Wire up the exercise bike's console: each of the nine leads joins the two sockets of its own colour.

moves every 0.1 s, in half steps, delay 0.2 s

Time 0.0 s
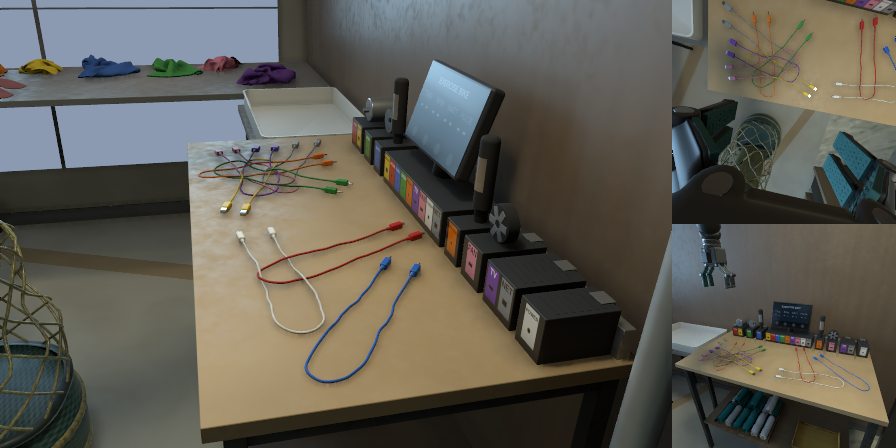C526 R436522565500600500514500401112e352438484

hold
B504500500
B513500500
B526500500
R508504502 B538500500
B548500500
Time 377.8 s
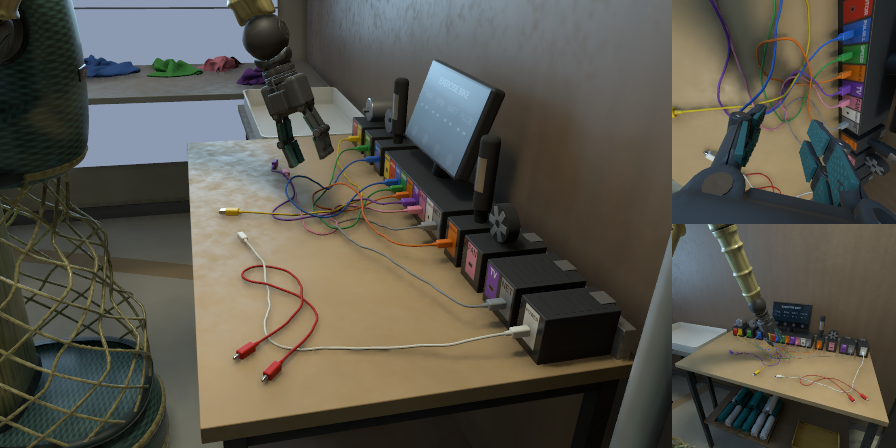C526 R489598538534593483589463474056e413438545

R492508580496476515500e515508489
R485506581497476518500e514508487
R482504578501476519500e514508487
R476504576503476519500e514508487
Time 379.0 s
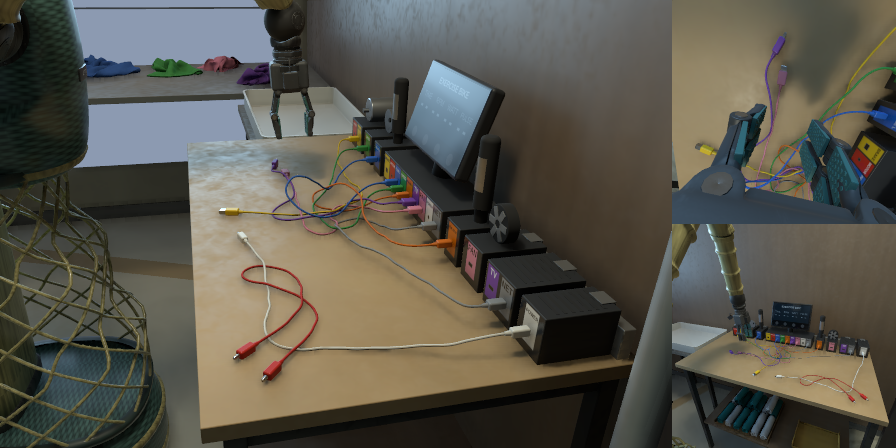C526 R477598582506600496598495519056e420443542

R487494526504492507500e506504493
R491496518503494505500e503502495
R495498511501496502500e503502497
R497498503502498501500e501500496
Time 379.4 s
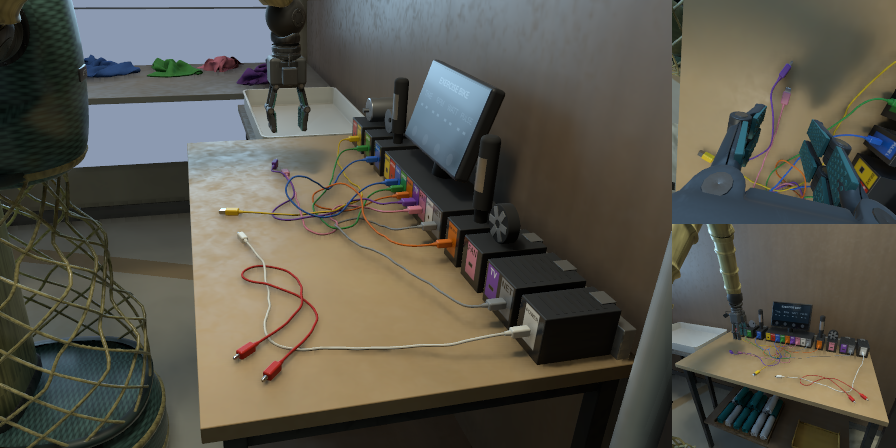C526 R475597588500600499597500525056e421444541

hold
R500500500
hold
R500502500
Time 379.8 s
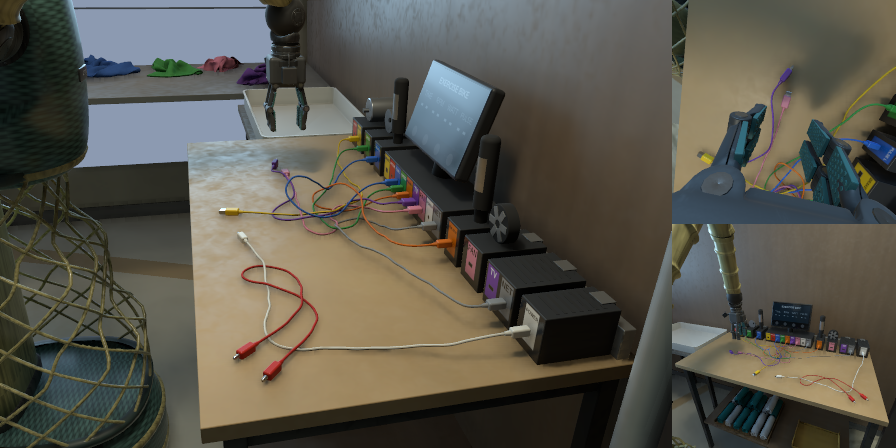C526 R474597588500600500597500526056e421444541

R500514500
R500530500500502500500
R499556502500504500500
R499576502
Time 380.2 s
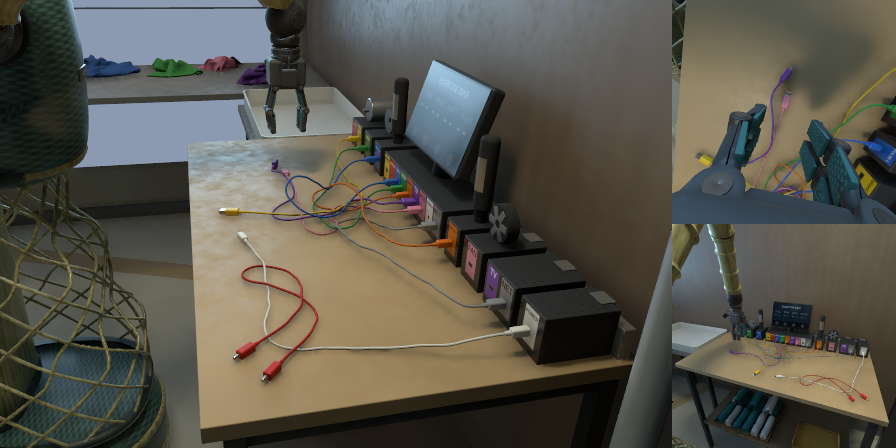C526 R474600588500600500597500526056e423445542

R499570502500502500500
R498550499
R498526499
R498510499
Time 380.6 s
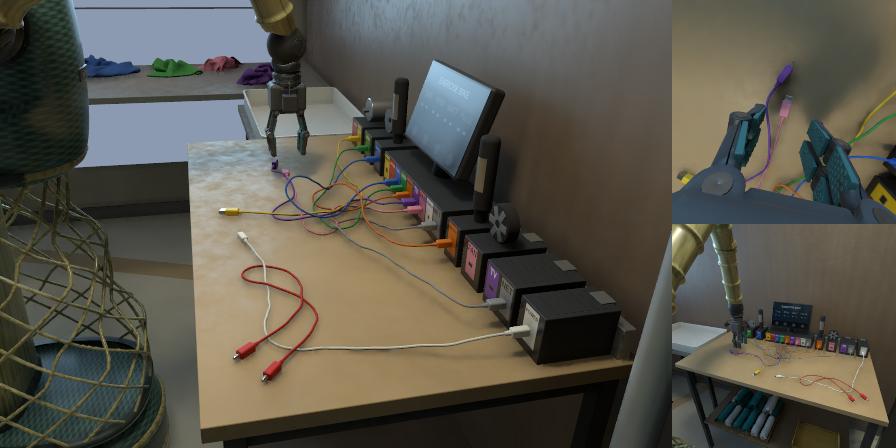C526 R474615588500600500597500524056e430453548

R500504500
hold
hold
hold
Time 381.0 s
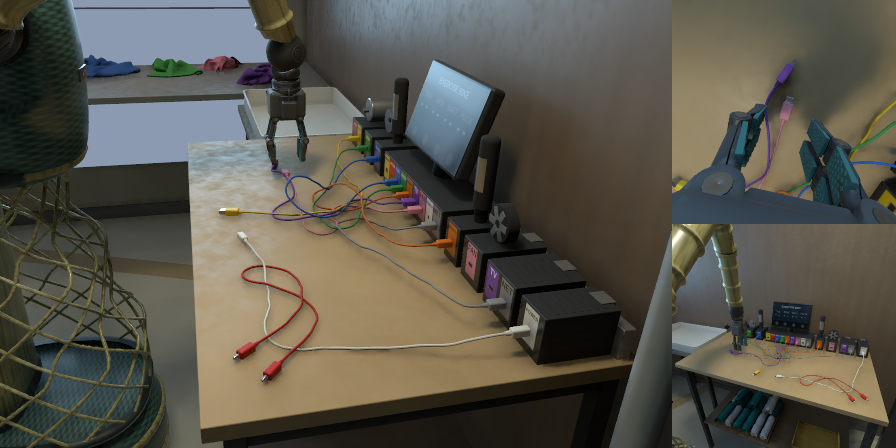C526 R474616588500600500597500524056e431454549

hold
R498510499500500500469
R498524499500498500468
R500538500
R500544500500498500481
R498538499
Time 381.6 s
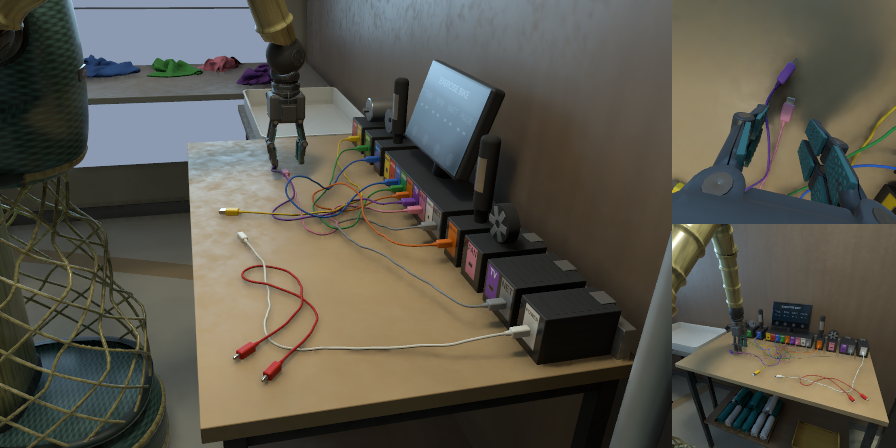C526 R474620588500600500597500525030e433457551

R500522500
R500508500
hold
hold
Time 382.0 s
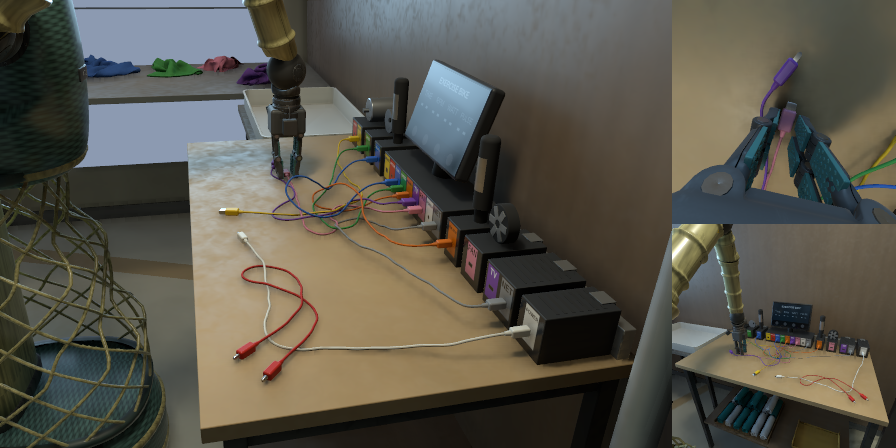C526 R474626588500600500597500525023e436461553

R500502500500500500477
hold
hold
hold
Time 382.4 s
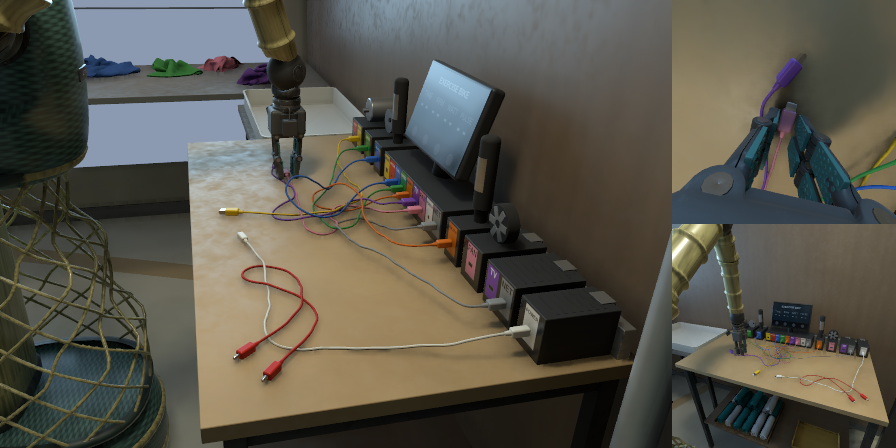C526 R474626588500600500597500525019e436461553

hold
hold
hold
hold
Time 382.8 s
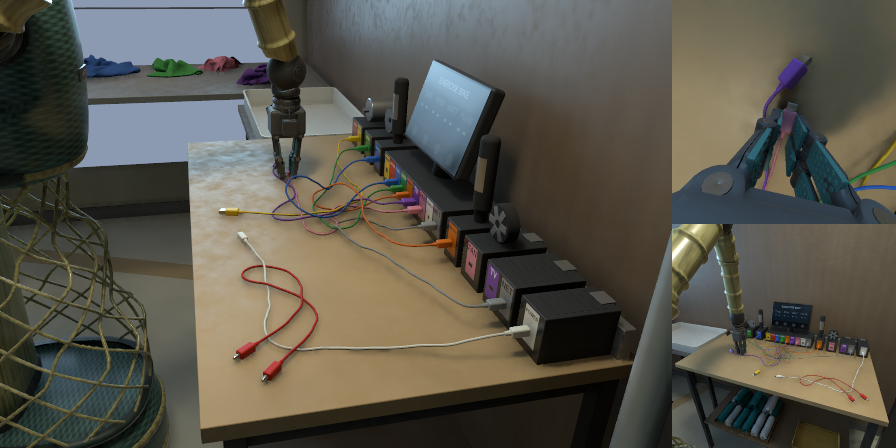C526 R474626588500600500597500525016e436461553

hold
hold
R499484498
R496464493500502500500
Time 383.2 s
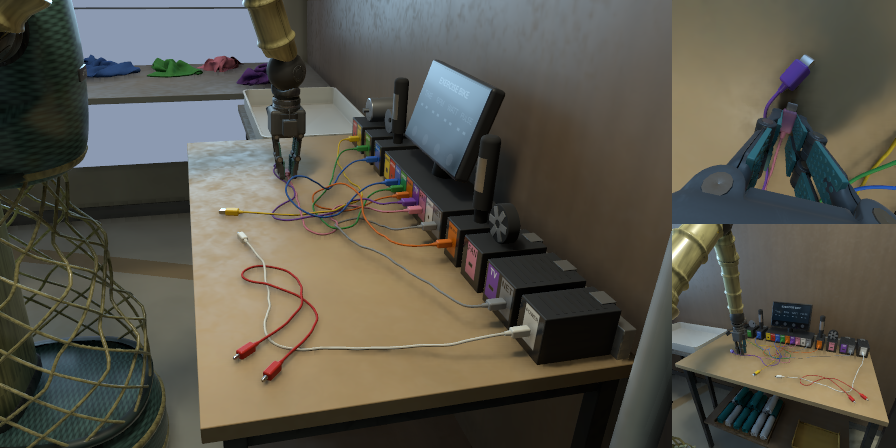C526 R474626588500600500597500525016e436461553

R487440480500508500500
R476424465500512500500
R464426447500516500500
R455438433498520499500
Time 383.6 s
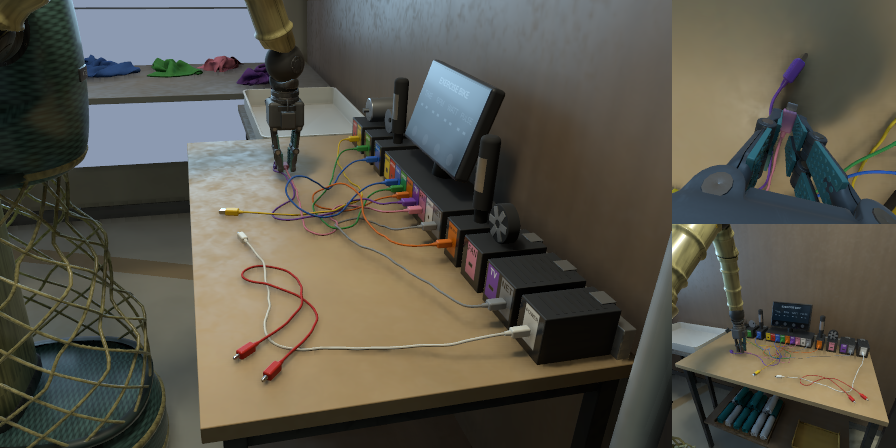C526 R472617585500600500598500521016e429452547

R456448422498524501500
R461456418499526502500
R470464410499528502500
R476472403498530501500
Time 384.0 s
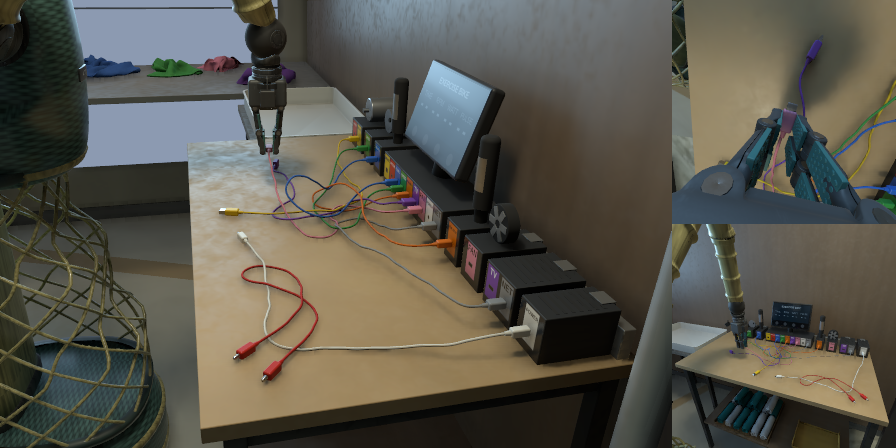C526 R463604570500600500600500506016e416439536

R478476401498532501500
R482476402498534499500
R491480400498534499500
R498484396498534499500
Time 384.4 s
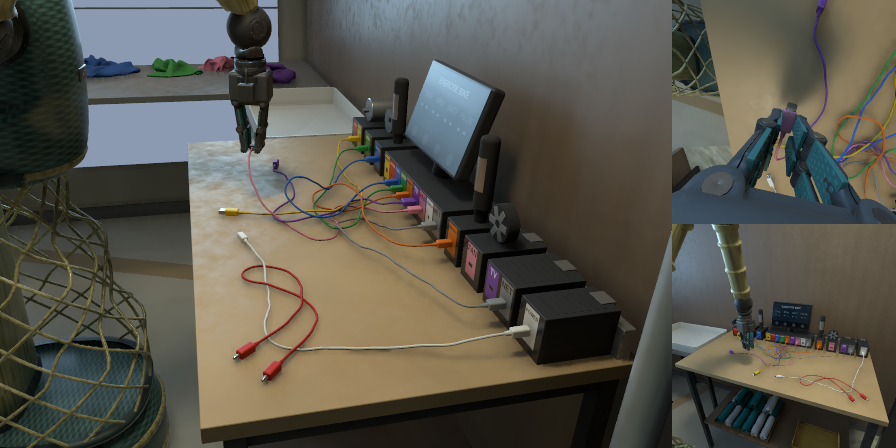C526 R457598550500600500598500483016e408433524

R514492398498534501500
R526500399498534501500
R541506405498532499500e513512466
R550510410498530499500e522518471
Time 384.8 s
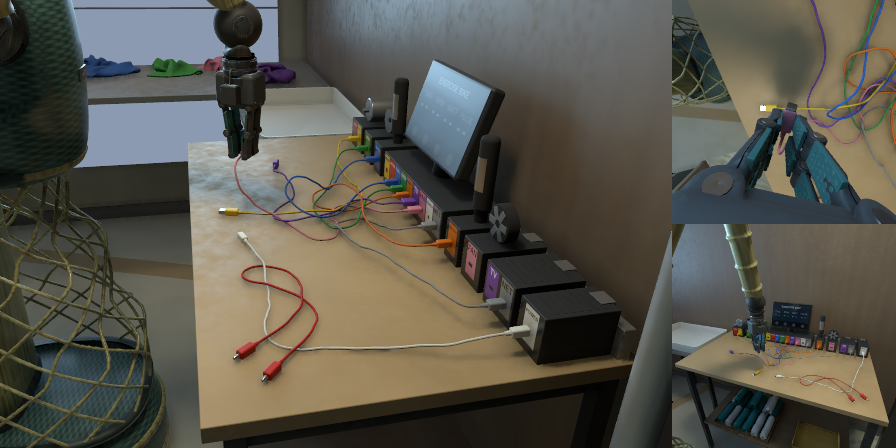C526 R458595528500600500591501458016e405432512

R554512411498530499500
R556514411498530499500
R556514411498530499500
R558514414498530499500
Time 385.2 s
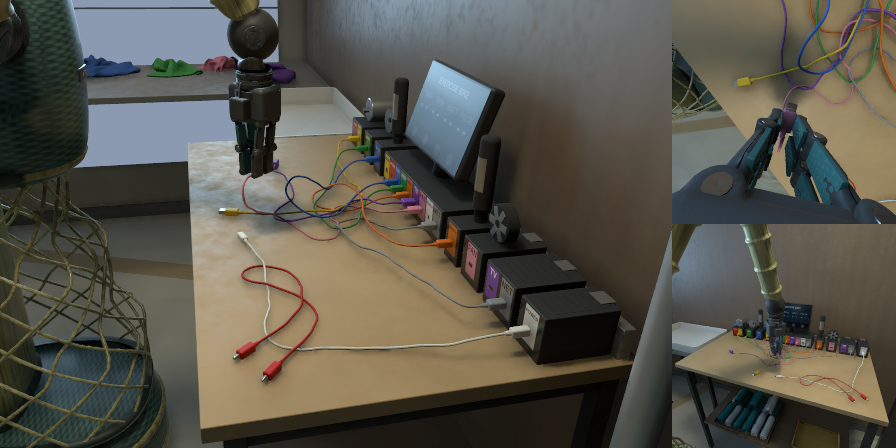C526 R468597508499600501579501439016e410437503

R567514418499530498500
R576516423499530498500
R592516433498528499500
R601516444498526499500
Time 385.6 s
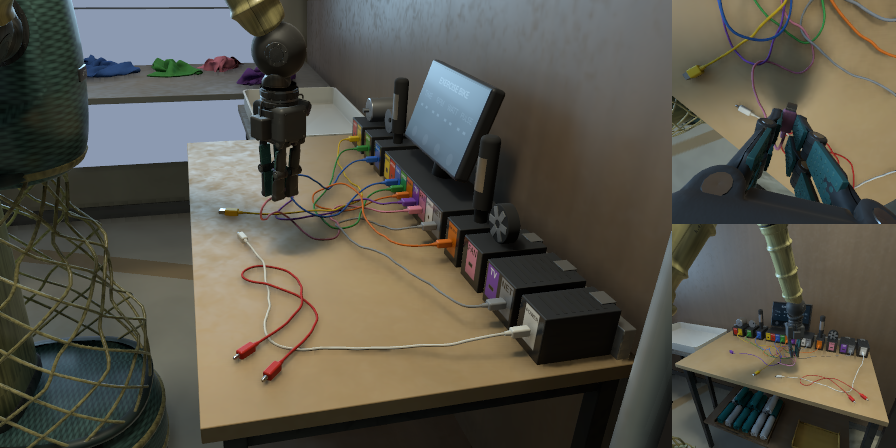C526 R482601490500600501563501422016e417444495

R612516457498524499500
R617516462499522498500
R619516465499522498500
R621516465499522498500
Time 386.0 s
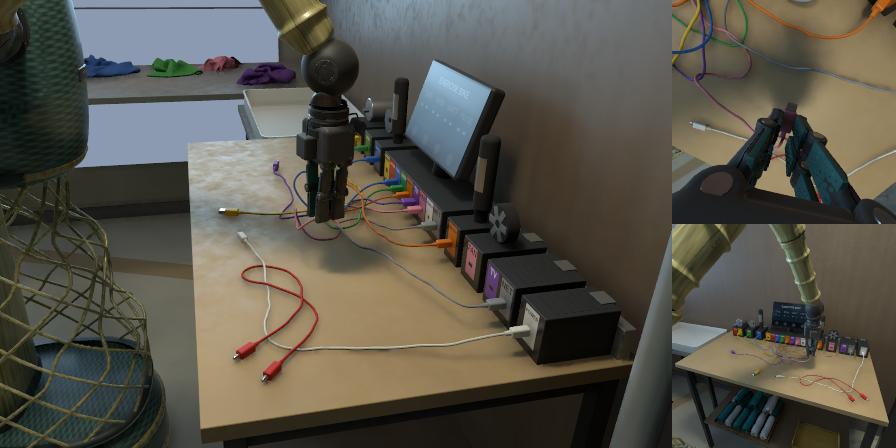C526 R504604478499600500547501412016e430457493

R621516465499522498500
R618518469501522498500
R606526474501518498500
R590536478499514498500
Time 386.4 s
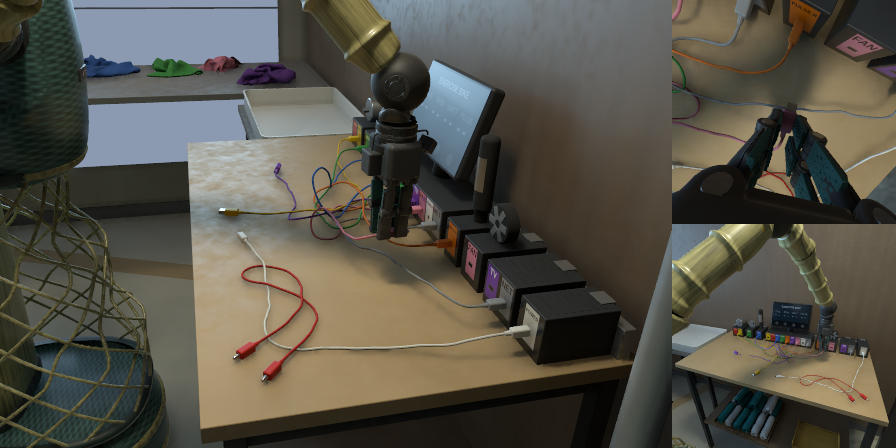C526 R530607469499600500531500405016e444475493

R560544491499510498500
R532546502
R513530505
R503514503
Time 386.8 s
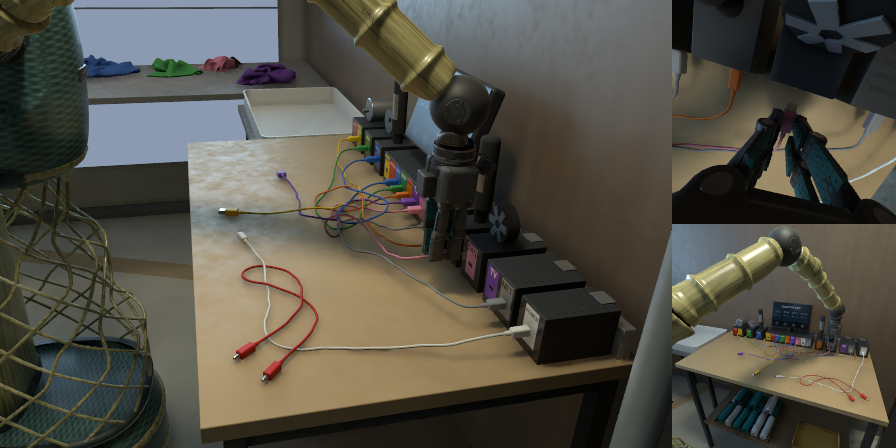C526 R547616465499600500522500402016e453491493

hold
hold
hold
hold
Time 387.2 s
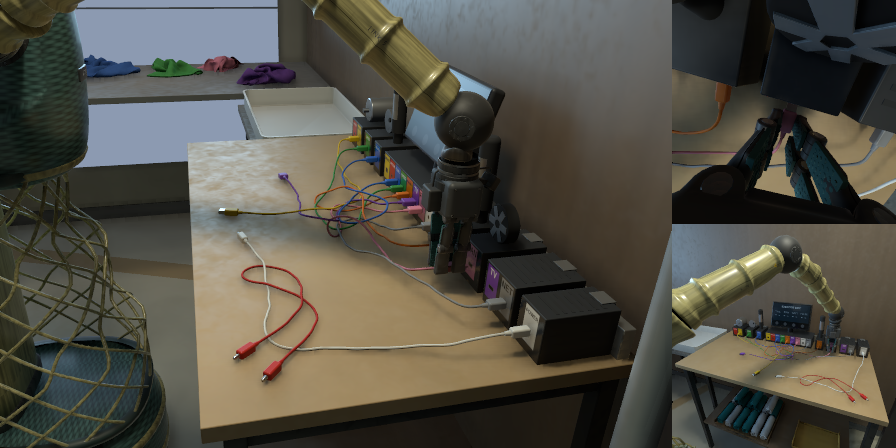C526 R548619466500600500522500403016e454492493

hold
hold
hold
R499498502
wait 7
R502498501
R504496499
R508498500
R510498503
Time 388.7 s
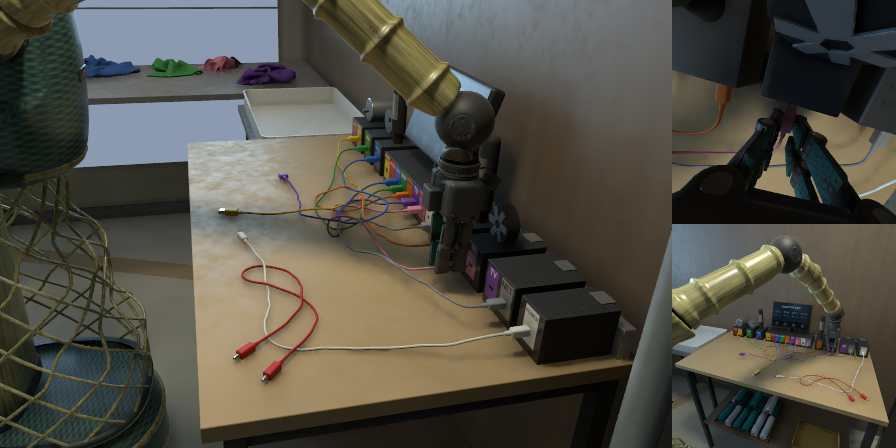C526 R548619466500600500522500403016e454493493

R511498505
R515498506501500498500
R519498507
R523498508
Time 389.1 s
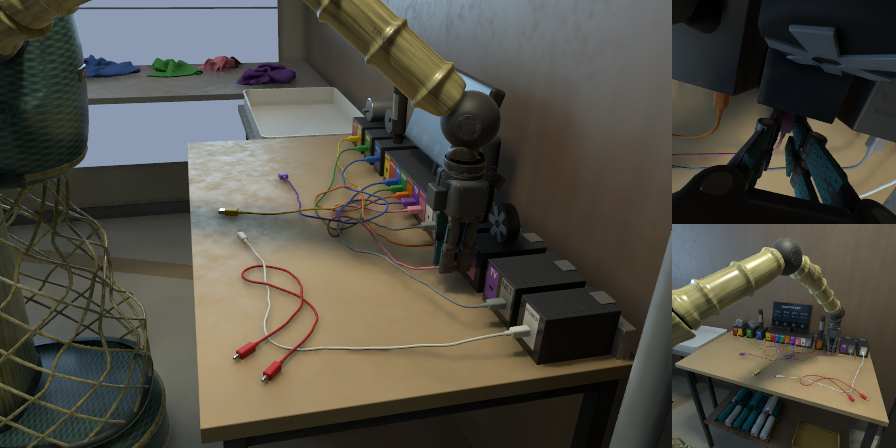C526 R550619466499600500522500403016e455495494

R523498506
R519500505
R509500504
R497498503
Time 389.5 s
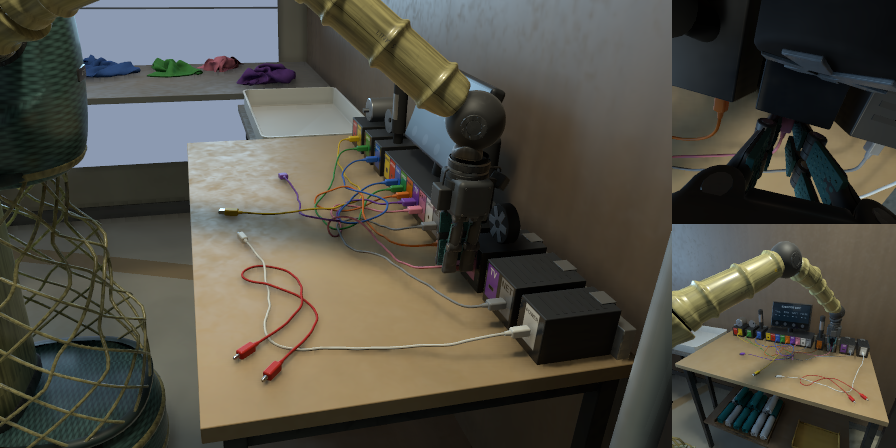C526 R552619466498600500522500403016e456497494

R497498503
R498498501
hold
hold
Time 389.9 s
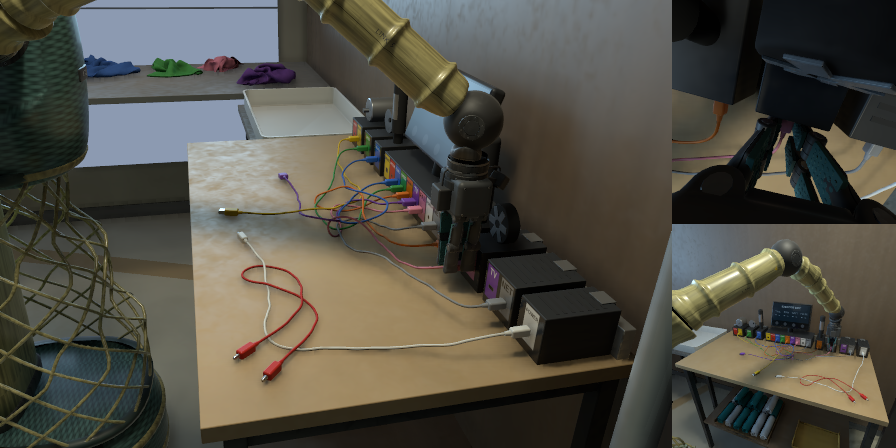C526 R552619466500600500522500402016e455495494

R497498503500498500510
R497498503500500500509
R499498502500500500500
hold
R498490499
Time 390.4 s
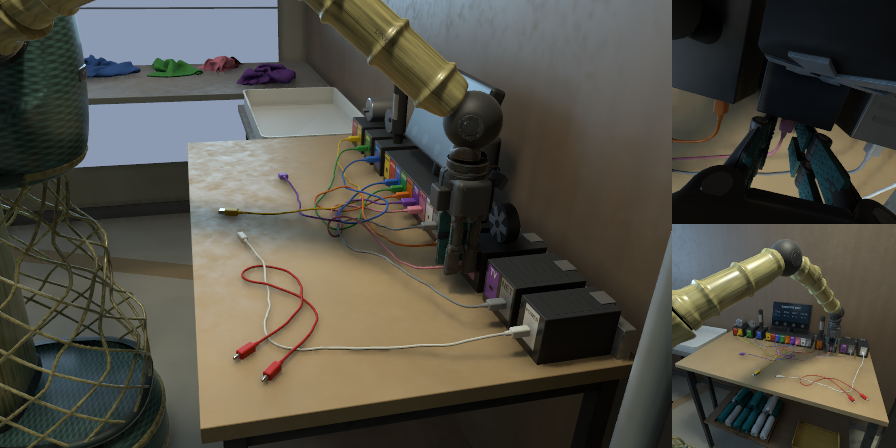C526 R551619466500600500522500403025e455495494

R494474500
R479456501500494500500
R454444501500486500503
R423448503500472500506
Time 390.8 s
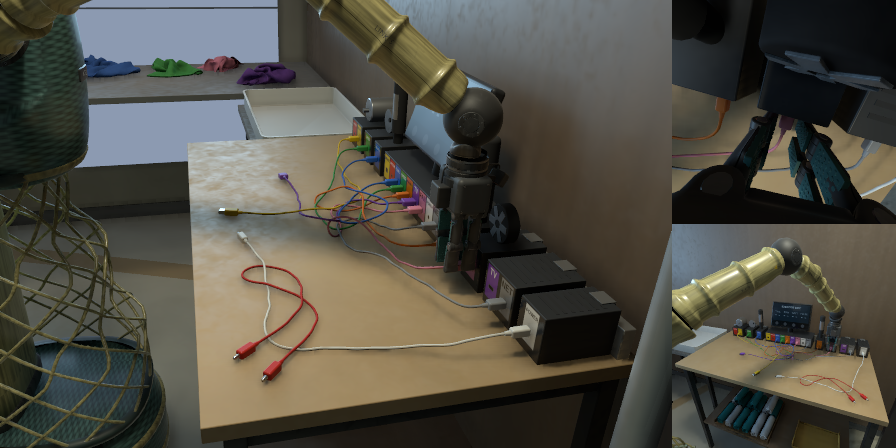C526 R550615466500600500523500403025e453490493

R395460506500456500500
R381476514499442502507
R376484524499430502500
R380490533499422502506
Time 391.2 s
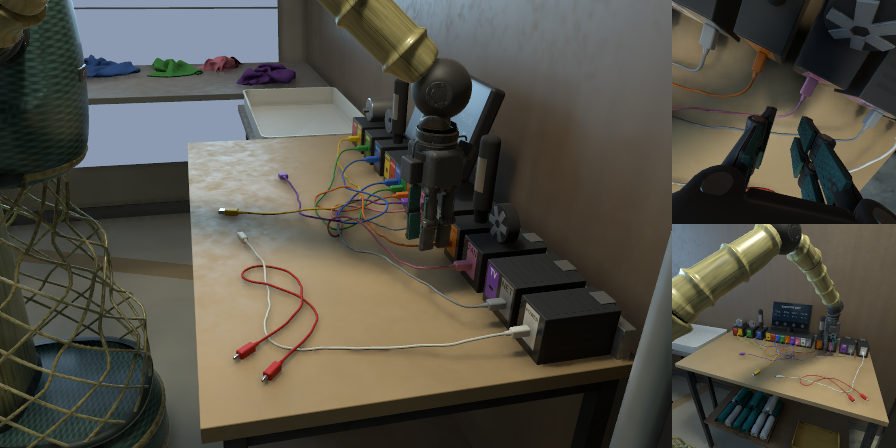C526 R532606467501600500547499412034e439471488

R383494538499416502500e433442462
R388496541501414502507e437452463
R390498544501414502500e438460461
R396500551499412502503e443466465
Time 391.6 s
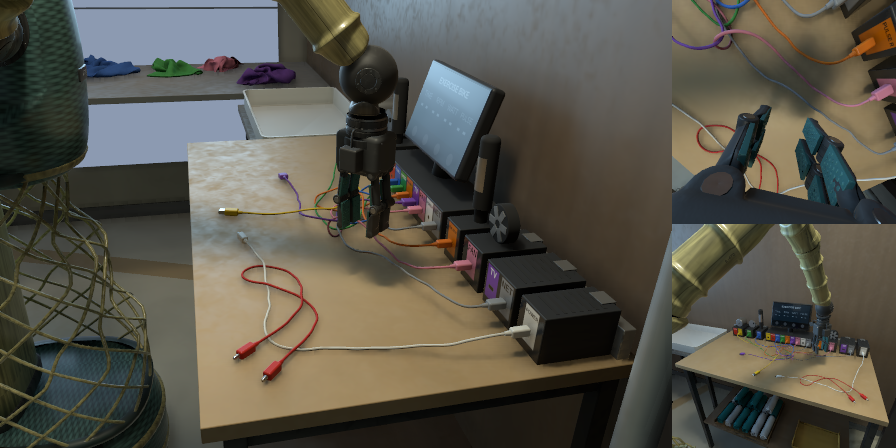C526 R507605474501600499588499453048e424457480

R403502562499412502500
R414502575499414502500
R424506588499414502500
R432508596499414502500
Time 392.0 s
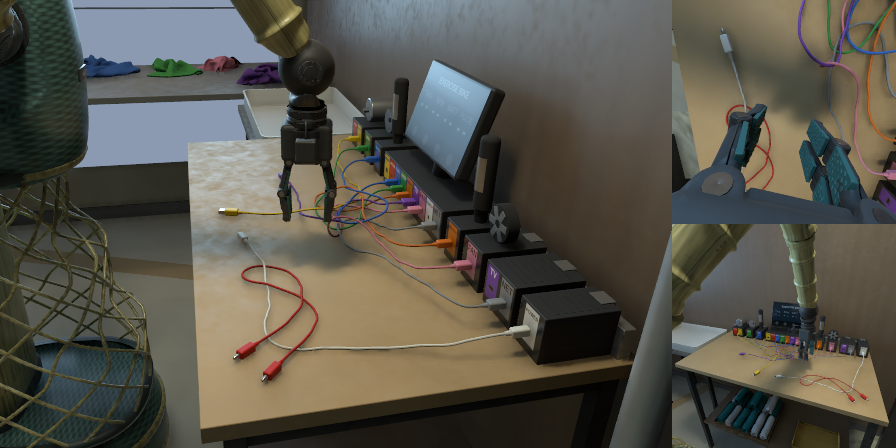C526 R485605487501600500599499516055e414450474

R435508601501414502500
R436506603501414502500
R436508603499414502500
R438512602499418502500
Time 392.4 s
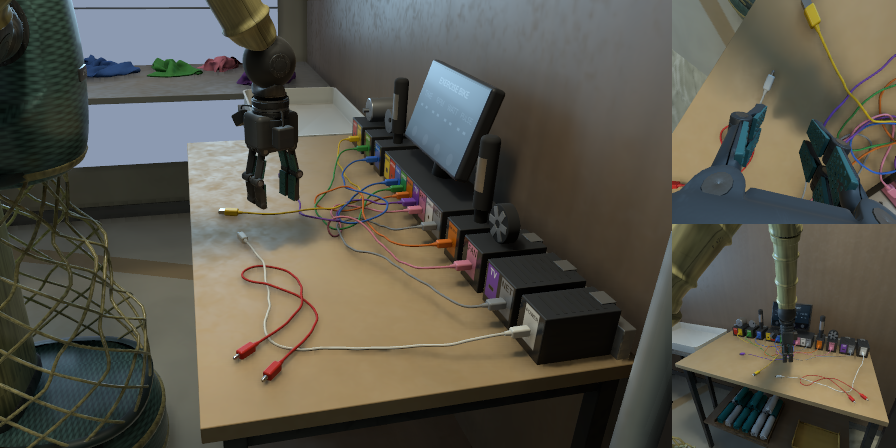C526 R470606508501600500569500573055e413448477

R442520597501424502500
R453530577501442502500
R469538550502468501500
R482534528502488501500
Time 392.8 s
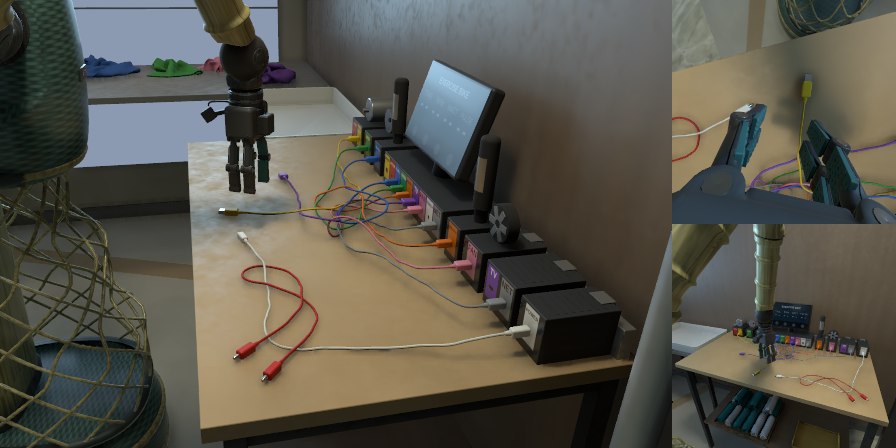C526 R457610529500600499516501599055e419448487

R493522513
hold
R500502500
hold
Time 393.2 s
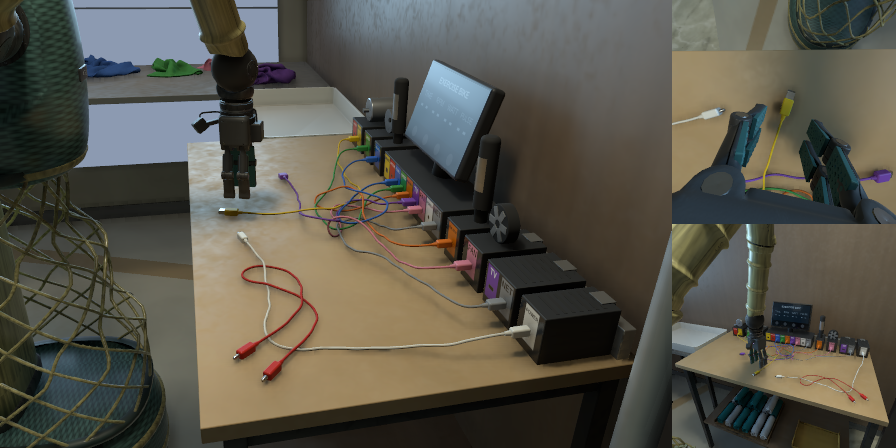C526 R454616534500600499507501600055e423450493

hold
hold
hold
hold
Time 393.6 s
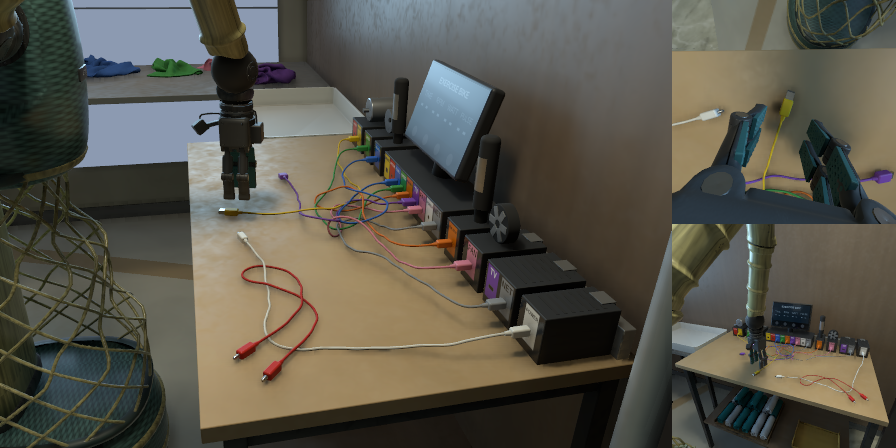C526 R454616534500600500507500600055e423450493

hold
R496512499500500500473
R495526497500502500472
R493542496
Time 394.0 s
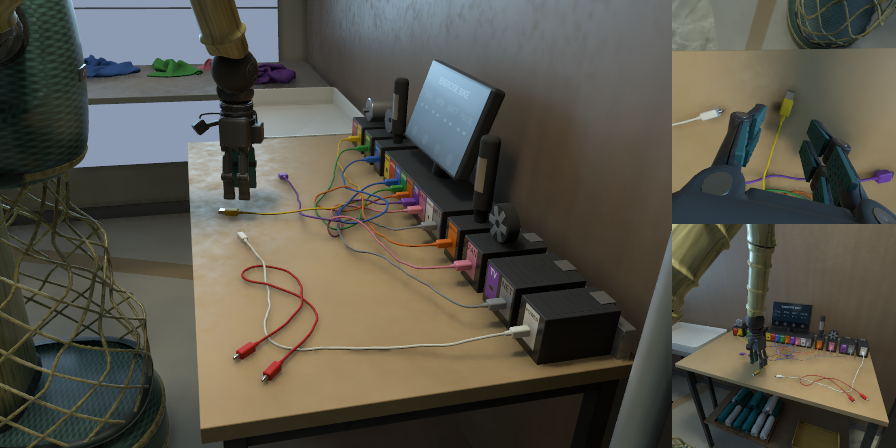C526 R454616534500600500507500600054e424450494

R492550498500502500500
R496540501
R498524501
R498510499
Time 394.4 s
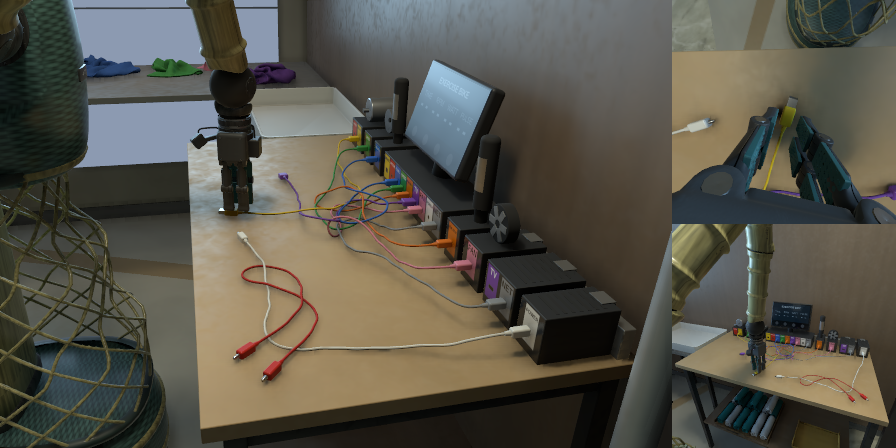C526 R452625533500600500509500600027e431454503

hold
hold
R500500500500500500473
hold
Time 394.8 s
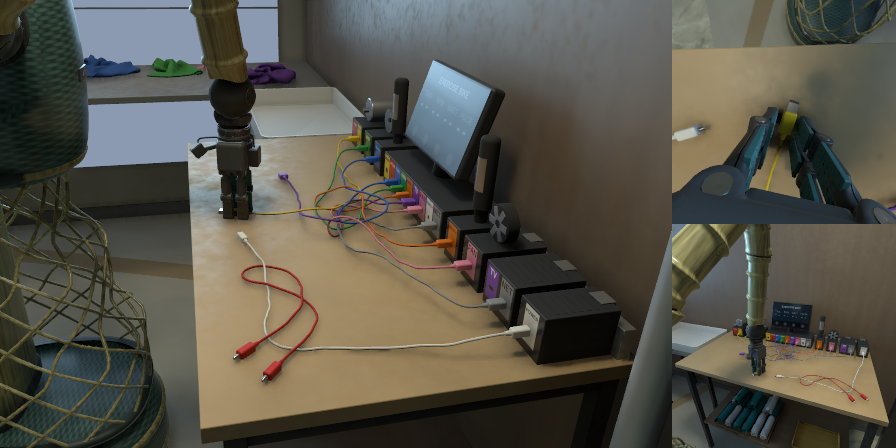C526 R452627533500600500509500600027e432455506

hold
hold
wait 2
R502486509500508500500
R503468519500516500500
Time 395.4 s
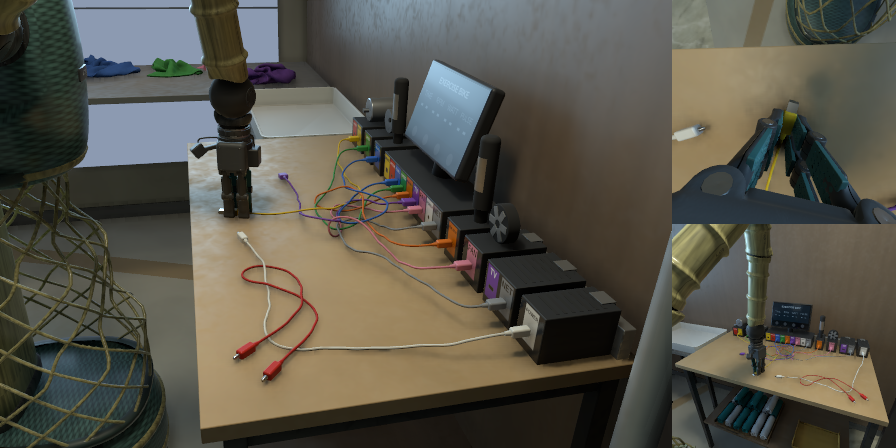C526 R452627533500600500509500600015e432455505

R503442536500530500500
R508424550500546500500
R518426567500566500500
R525438579500580500500
